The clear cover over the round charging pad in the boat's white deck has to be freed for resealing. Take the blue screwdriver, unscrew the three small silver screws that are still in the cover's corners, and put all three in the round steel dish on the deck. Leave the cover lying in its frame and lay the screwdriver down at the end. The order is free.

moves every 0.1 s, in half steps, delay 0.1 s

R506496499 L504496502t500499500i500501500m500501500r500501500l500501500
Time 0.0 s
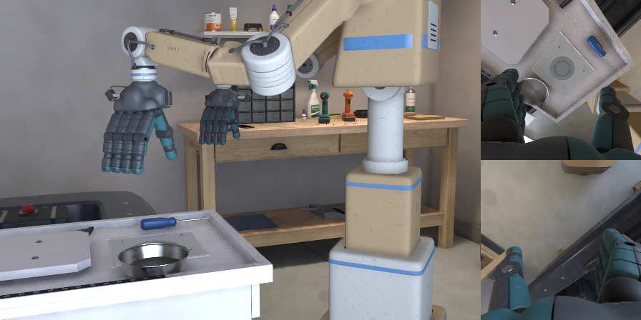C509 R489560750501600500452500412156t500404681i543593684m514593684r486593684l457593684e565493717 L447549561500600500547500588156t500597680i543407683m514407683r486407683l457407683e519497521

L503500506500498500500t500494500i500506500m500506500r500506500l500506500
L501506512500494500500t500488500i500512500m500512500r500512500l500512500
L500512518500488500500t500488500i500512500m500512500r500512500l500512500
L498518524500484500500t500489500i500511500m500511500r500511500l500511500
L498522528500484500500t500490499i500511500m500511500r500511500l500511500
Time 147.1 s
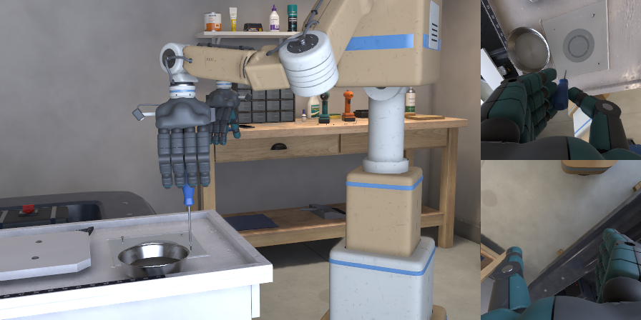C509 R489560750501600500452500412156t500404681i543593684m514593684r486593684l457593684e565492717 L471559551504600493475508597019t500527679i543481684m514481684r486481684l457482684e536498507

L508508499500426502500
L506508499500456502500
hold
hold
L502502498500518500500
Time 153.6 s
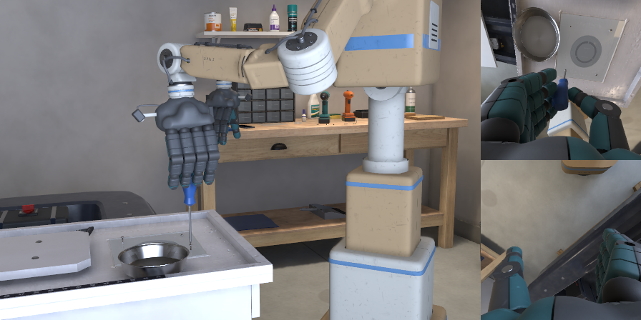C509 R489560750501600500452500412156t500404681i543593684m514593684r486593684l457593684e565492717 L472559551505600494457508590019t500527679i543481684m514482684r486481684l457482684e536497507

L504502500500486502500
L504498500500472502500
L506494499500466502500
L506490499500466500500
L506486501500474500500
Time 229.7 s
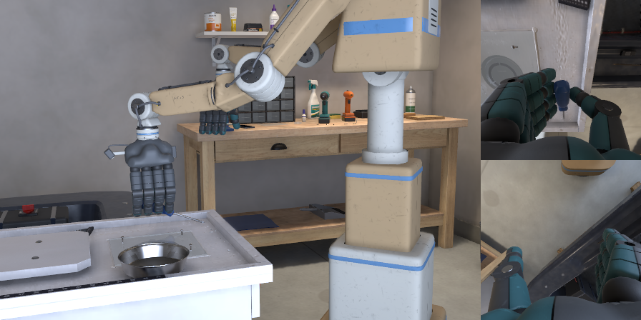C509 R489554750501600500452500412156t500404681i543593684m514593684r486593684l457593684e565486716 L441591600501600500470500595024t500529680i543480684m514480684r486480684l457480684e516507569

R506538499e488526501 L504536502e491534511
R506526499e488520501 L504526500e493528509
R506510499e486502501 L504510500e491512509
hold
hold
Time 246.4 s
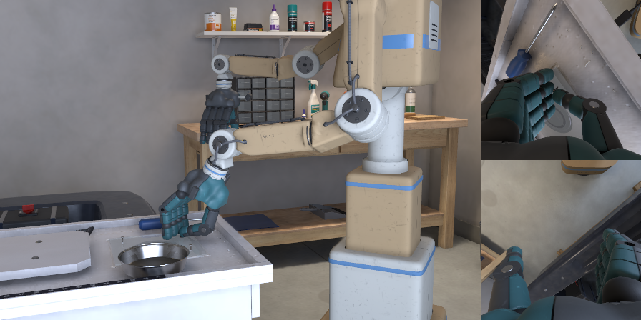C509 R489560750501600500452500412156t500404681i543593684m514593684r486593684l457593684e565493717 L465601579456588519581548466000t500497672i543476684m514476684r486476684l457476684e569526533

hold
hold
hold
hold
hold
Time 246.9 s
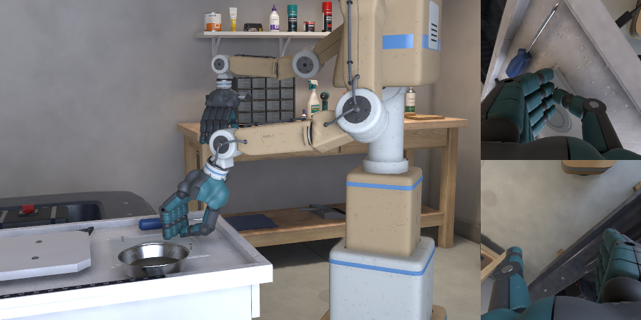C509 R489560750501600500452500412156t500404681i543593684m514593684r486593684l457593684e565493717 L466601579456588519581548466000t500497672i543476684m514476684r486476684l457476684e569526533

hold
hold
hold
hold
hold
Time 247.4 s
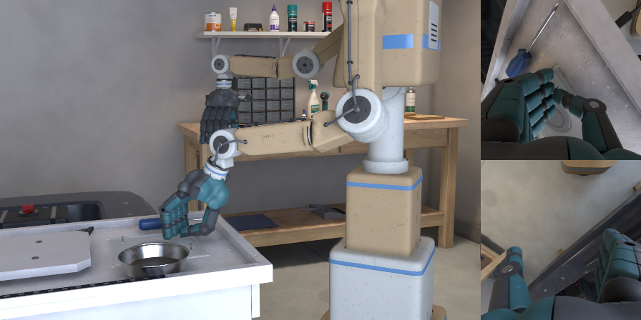C509 R489560750501600500452500412156t500404681i543593684m514593684r486593684l457593684e565493717 L466601579456588519581548466000t500497672i543476684m514476684r486476684l457476684e569526533

hold
hold
hold
hold
hold
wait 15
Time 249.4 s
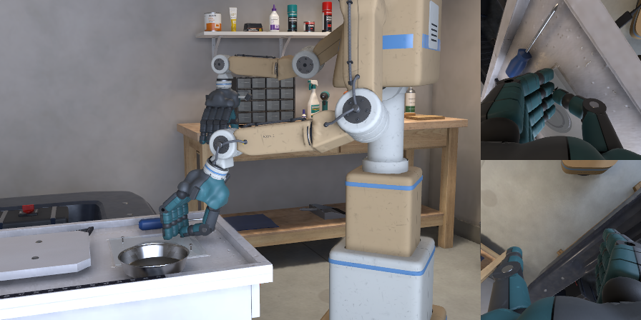C509 R489560750501600500452500412156t500404681i543593684m514593684r486593684l457593684e565493717 L466601579456588519581548466000t500497672i543476684m514476684r486476684l457476684e569526533

hold
L504496502
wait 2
L502494500
hold
L502494502
hold
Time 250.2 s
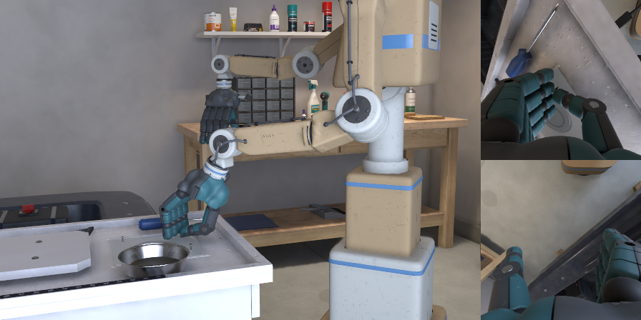C509 R489560750501600500452500412156t500404681i543593684m514593684r486593684l457593684e565493717 L466601579456588519581548466000t500498672i543476684m514476684r486476684l457476684e569526533

L504492502
hold
L502492500
L502492500i500501500m500501500r500501500l500501500
L502490500
L502486500
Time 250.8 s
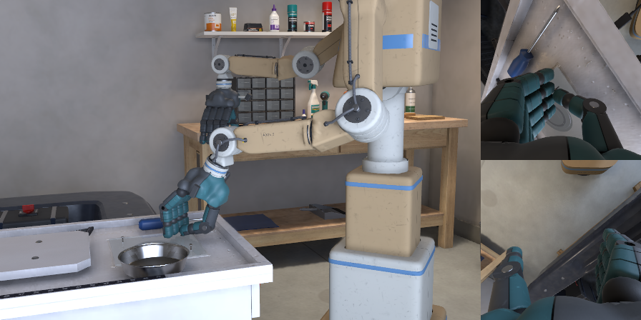C509 R489560750501600500452500412156t500404681i543593684m514593684r486593684l457593684e565493717 L466600579456588519581548466000t500498672i543477683m514477683r486477683l457477683e569526533

L502478500
L502462500498500498500r500499500l500499500
L500450500497500494500i500499500
L500456502497500490500m500499500r500499500l500499500
L500478502
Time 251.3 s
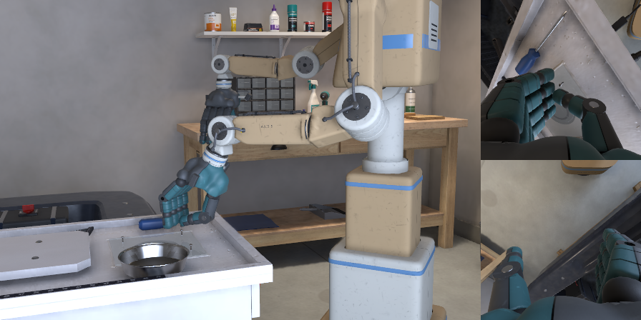C509 R489560750501600500452500412156t500404681i543593684m514593684r486593684l457593684e565493717 L466591579459589518582545466000t500497672i543477684m514477684r486477684l457477684e566524529

hold
L502496500
L483486493
L454476482500502502500
L423474469500504504500
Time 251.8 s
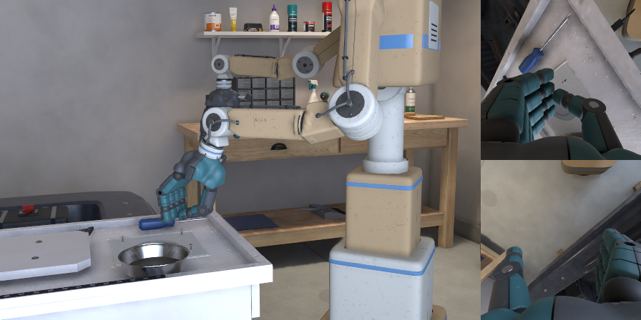C509 R489560750501600500452500412156t500404681i543593684m514593684r486593684l457593684e565493717 L463589578460590517583543465000t500497672i543476684m514476684r486476684l457476684e560522527

L402482458500504504500
L396502457502504504500
L400526461502504504500
L425540468501502506500
L452546480501500506500
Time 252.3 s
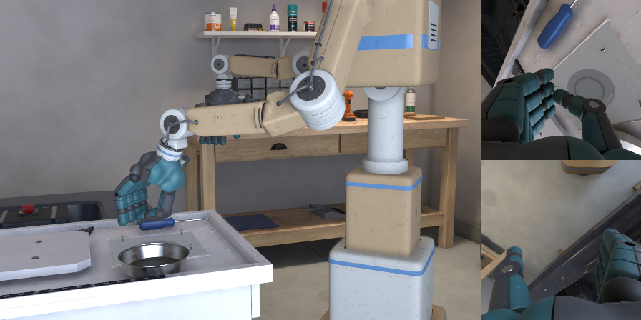C509 R489560750501600500452500412156t500404681i543593684m514593684r486593684l457593684e565493717 L435591567459589520581546463000t500497672i543476684m514476684r486476684l457476684e539516528

L481534492
L498510498
hold
hold
L504498502
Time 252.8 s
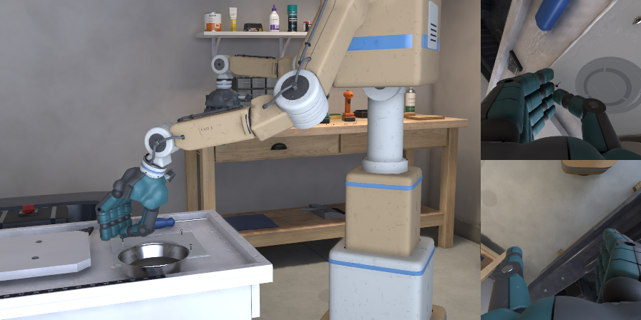C509 R489560750501600500452500412156t500404681i543593684m514593684r486593684l457593684e566493717 L430597565457588520580547463000t500497672i543476684m514476684r486476684l457476684e536516530

hold
hold
hold
Lt500500499i500491500m500491500r500491500l500491500
hold
Li500491500m500491500r500491500l500491500
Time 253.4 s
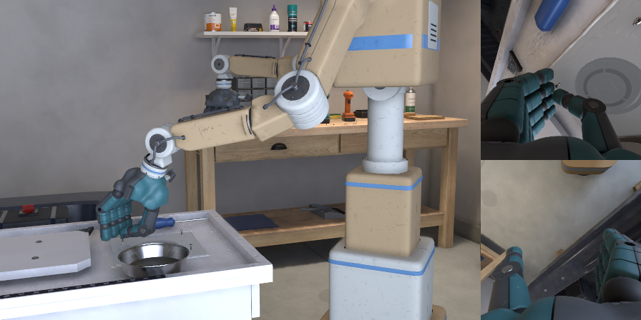C509 R489560750501600500452500412156t500404681i543593684m514593684r486593684l457593684e565493717 L430597565457588520580548463000t500497672i543473684m514473684r486473684l457473684e537516531

hold
Li500498500m500498500r500498500l500498500
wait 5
L502498500
L502502500
L504504502
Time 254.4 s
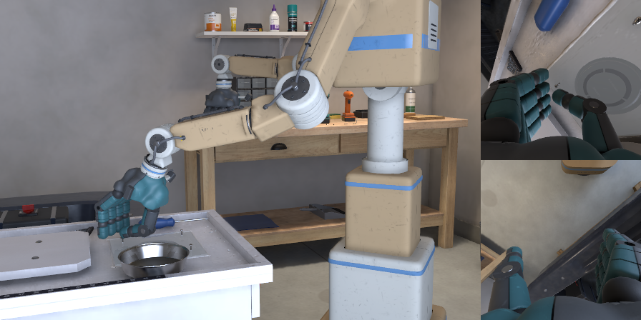C509 R489560750501600500452500412156t500404681i543593684m514593684r486593684l457593684e565493717 L430597565457588520580547463005t500497671i543466684m514466684r486466684l457466684e536516531

L504504502
L502504502
L502504502
L500504502
L500504502
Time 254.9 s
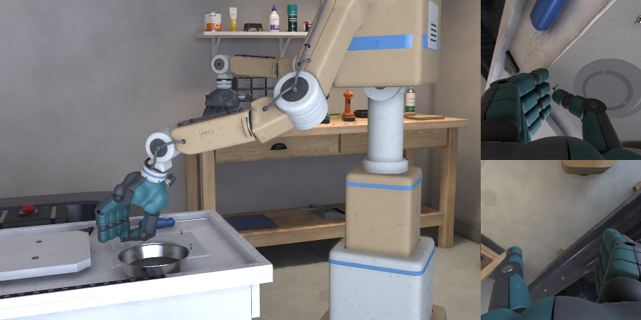C509 R489560750501600500452500412156t500404681i543593684m514593684r486593684l457593684e565493717 L430600565457588520580547463005t500497671i543466684m514466684r486466684l457466684e536517532

L500504502
L502504500
L504504500
L504494500t500501501
Lt500502502
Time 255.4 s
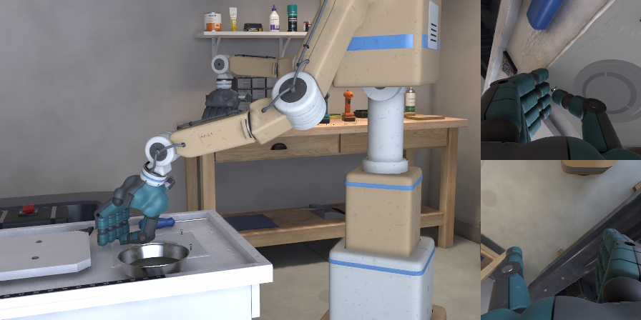C509 R489560750501600500452500412156t500404681i543593684m514593684r486593684l457593684e565493717 L430602565457588520580548463004t500496670i543466684m514466684r486466684l457466684e536517533

hold
Lt500501501
hold
hold
Lt500501500
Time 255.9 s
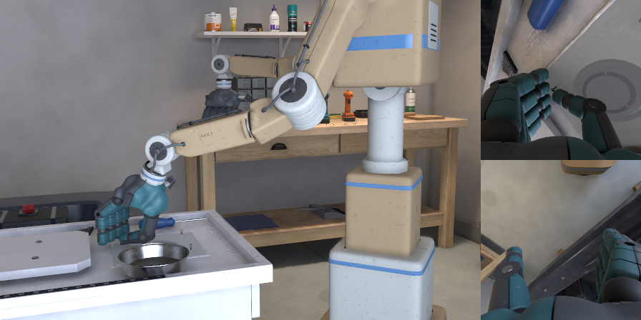C509 R489560750501600500452500412156t500404681i543593684m514593684r486593684l457593684e565493717 L430601565457588520580548463005t500497671i543466684m514466684r486466684l457466684e536517533

hold
L500494504500498502500
L499494506500496502500
L501496506500496500500
L502496504500496500500
L502496504500496500500t500499500
hold
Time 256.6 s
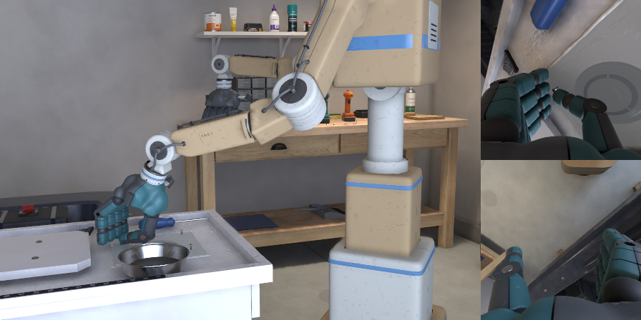C509 R489560750501600500452500412156t500404681i543593684m514593684r486593684l457593684e565493717 L429601566456588519581548466006t500498671i543466684m514466684r486466684l457466684e536518534

L502496502t500498500
Lt500498500
Li500502501m500502501r500502501l500502501
hold
Lt500499499
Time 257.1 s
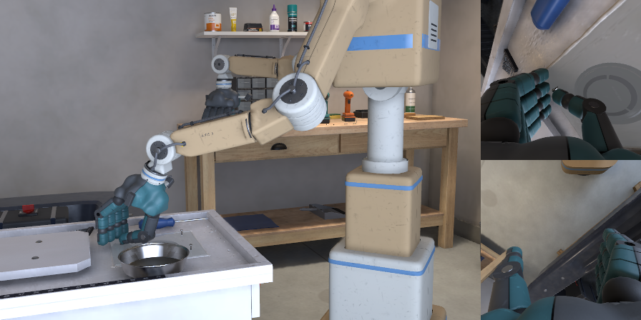C509 R489560750501600500452500412156t500404681i543593684m514593684r486593684l457593684e565493717 L429601566456588519581548466004t500496671i543467684m514467684r486467684l457467684e536518534

Li500503500m500503500r500503500l500503500
Lt500500499i500503500m500503500r500503500l500503500
Li500503499m500503499r500503499l500503499
Lt500501499i500503499m500503499r500503499l500503499
Lt500501500i500503500m500503500r500503500l500503500
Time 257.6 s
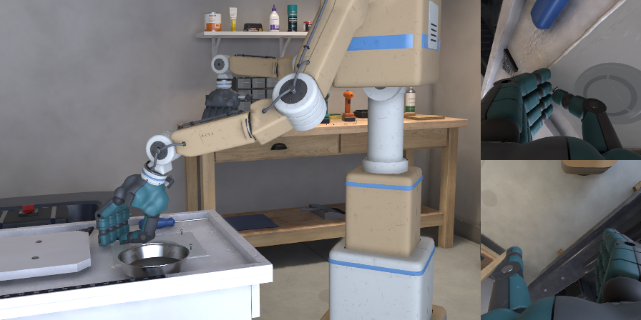C509 R489560750501600500452500412156t500404681i543593684m514593684r486593684l457593684e565493717 L429601566456588519581548466000t500497671i543471684m514471684r486471684l457471684e536518534

Lt500501500
L502496502t500501501i500502500m500502500r500502500l500502500
Lt500500501i500503499m500503499r500503499l500503499
Lt500498500i500503499m500503499r500503499l500503499
hold
Lt500498500i500502500m500502500r500502500l500502500
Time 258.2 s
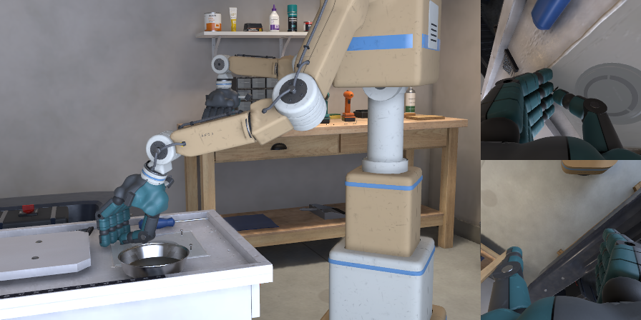C509 R489560750501600500452500412156t500404681i543593684m514593684r486593684l457593684e565493717 L429601566456588519581548466000t500498671i543475683m514475683r486475683l457475683e536518534

L502496502500496500500
L504496504500492500500
L504496504500488500500i500502500m500502500r500502500l500502500
L504496504500486500500
L505496506500486500500t500498499
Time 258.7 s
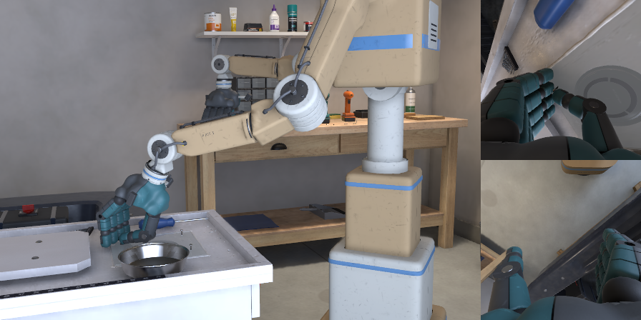C509 R489560750501600500452500412156t500404681i543593684m514593684r486593684l457593684e565493717 L430601566455588516583548472000t500497672i543475684m514475684r486476684l457476684e537519535

L505496506500486500500
L504496504500486500500
L504498504498488500500
L504498504498490500500
L502496504500492500500
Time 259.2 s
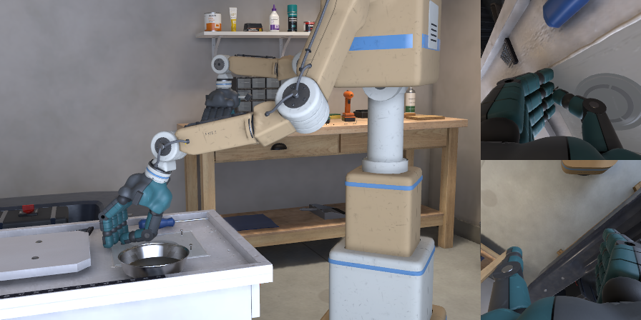C509 R489560750501600500452500412156t500404681i543593684m514593684r486593684l457593684e565493717 L430601567453588510586548482000t500497671i543476684m514476684r486476684l457476684e538520537

L502496504
hold
hold
L504496504500498502500
hold
